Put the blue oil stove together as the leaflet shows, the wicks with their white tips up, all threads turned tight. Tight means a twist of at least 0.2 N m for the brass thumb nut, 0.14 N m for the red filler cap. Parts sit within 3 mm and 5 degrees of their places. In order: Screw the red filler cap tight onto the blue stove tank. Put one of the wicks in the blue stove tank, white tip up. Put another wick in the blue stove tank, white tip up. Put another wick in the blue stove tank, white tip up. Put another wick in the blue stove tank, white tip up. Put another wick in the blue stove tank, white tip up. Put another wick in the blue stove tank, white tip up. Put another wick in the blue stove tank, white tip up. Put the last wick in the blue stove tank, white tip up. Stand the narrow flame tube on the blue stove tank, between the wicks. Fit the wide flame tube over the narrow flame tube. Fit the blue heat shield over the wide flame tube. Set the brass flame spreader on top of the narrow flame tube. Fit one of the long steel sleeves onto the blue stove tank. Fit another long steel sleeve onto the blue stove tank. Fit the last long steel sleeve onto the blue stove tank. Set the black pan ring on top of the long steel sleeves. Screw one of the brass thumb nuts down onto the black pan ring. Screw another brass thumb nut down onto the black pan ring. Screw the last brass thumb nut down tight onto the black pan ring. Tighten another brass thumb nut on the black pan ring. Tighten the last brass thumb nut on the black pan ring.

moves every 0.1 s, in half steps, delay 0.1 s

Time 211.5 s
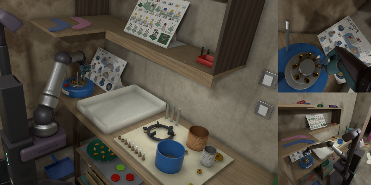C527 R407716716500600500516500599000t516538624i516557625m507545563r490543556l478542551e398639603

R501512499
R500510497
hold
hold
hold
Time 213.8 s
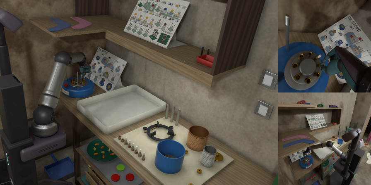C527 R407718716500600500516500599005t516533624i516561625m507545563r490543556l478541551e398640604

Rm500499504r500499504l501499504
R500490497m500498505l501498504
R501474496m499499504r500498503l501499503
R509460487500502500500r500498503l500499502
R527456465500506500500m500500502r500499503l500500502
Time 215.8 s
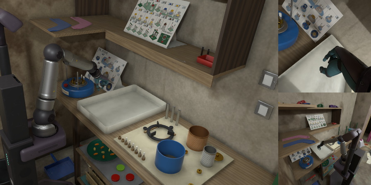C527 R450711653500600501558499582011t515528624i515565626m506543574r491540566l479539560e397616562

R570510377500530500500
R570510374500530500500
R568512373499530499500
R567512374500530500500
R565514375499530501500
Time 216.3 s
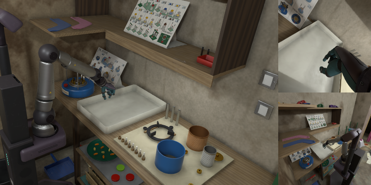C527 R466714626500600501575499567011t515528624i515565626m506543574r491540566l479539560e395614553

R567514374500530500500
R565514373499528499500
R564516371499528499500
R561516371500528500500
R560518373500526500500
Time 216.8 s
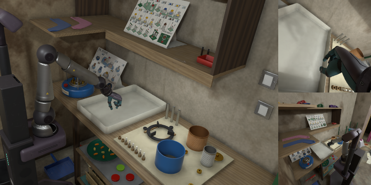C527 R480717600500600500587500549011t515528624i515565626m506543574r491540566l479539560e394614549

R558520372500526500500
R558524372499524499500
R557526370499524499500
R555528372499522499500
R551534373500520500500
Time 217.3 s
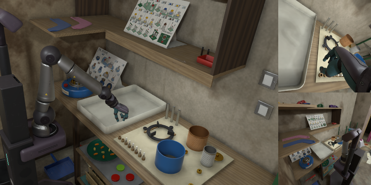C527 R493722573500600500595500531011t515528624i515565626m506543574r491540566l479539560e400615547

R545538386500518500500
R533542411500514500500
R522544441
R509546470500504500500
R502540489
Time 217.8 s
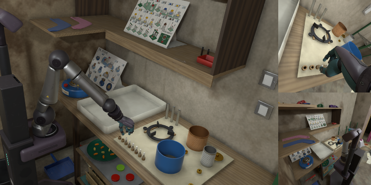C527 R502730551500600500598500520011t515528624i515565626m506543574r491540566l479539560e412617541

R500526497
hold
hold
hold
hold
hold
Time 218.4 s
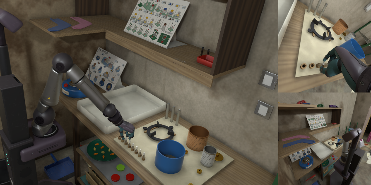C527 R502735549500600500598500519011t515528624i515565626m506543574r491540566l479539560e416619538

R497498500
R497498503
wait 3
Rt500503500i500496500
Rt500504500i500495500
Rt500504500i500494500
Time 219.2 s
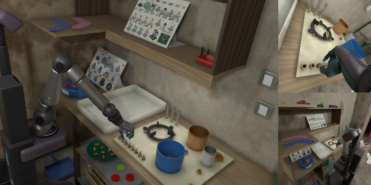C527 R502735550500600500598500519010t515529624i515565626m506543574r491540566l479539560e416619538

Rt500504500i501494500
Rt500504500i501494500
Rt500504500i501494500
Rt500504500i501494500
Rt500503499i500496498m500500499
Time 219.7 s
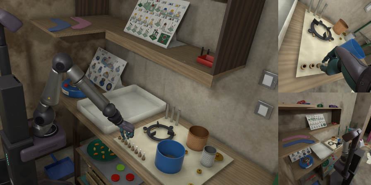C527 R502735550500600500598500519000t515534624i516556626m506543574r491540566l479539560e416619538

Rt501507497i501492496m500500497r499501498l500500498
Rt501508497i501492496r500500497l501500497
R499498499t501510497i502491497m500500497r500500497
R499484499m500500497r500500497l501501497
R497466500m500500497r500500497
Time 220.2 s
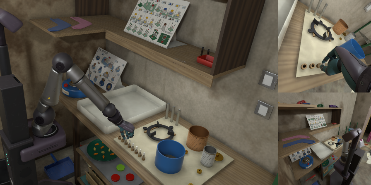C527 R502735550500600500598500519000t515535624i516555625m506544571r490540563l479539557e416619538

R495452512500498500500i501490497m500500497r500500497l500500498
R491450527500496500500m500500497r500500497l500500498
R483450557500492500500m500500497l500500498
R473452586500488500500t502510497i502489496m500500497r500501498l500501498
R465452609500484500500m500500497l500501498
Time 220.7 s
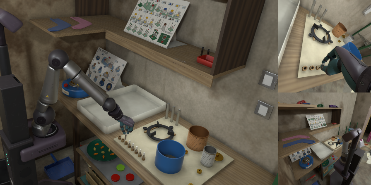C527 R501727554500600500598500521000t515536624i516555626m506544566r490540559l479540553e409616543

R458456619500482500500m500501498r499501498
R456460622500480500500m500501498r499501499l500501499
R452464624500478500500
R449466624500478500500t502511497i501489496r500502499
R446468624500478500500
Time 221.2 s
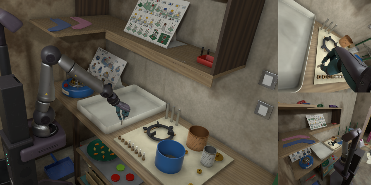C527 R493718579500600500594500534000t515536624i517554626m506545563r490542556l478542551e399614548

R444468623500476500500
R443468621501474501500
R441470620501474501500
R439472620501474501500
R437474619500474500500
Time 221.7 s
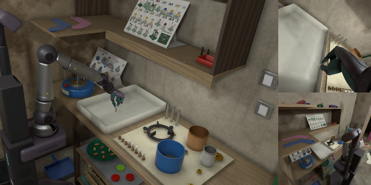C527 R481711605500600500586500550000t515536624i517554626m506545563r490543556l478542551e394614549

R433474618500472500500
R433474618501472499500
R431476616503472500500
R431478613501472501500
R428478613501472501500
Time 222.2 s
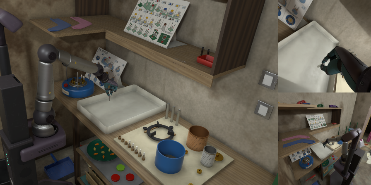C527 R467706631500600500574500567000t515536624i517554626m506545563r490543556l478542551e394614553

R427478612500472500500t503511496
R424478612500472500500
R423480611500470500500
R421480610501472501500
R420480608503472500500
